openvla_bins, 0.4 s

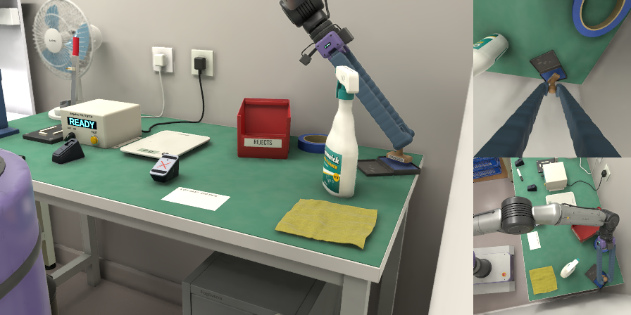R 408 -55 1139, 60 80 -2, 42 -29 86, 26. Camera 1203, 1 -94 -33

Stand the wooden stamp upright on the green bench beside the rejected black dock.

102 84 113 128 128 128 0
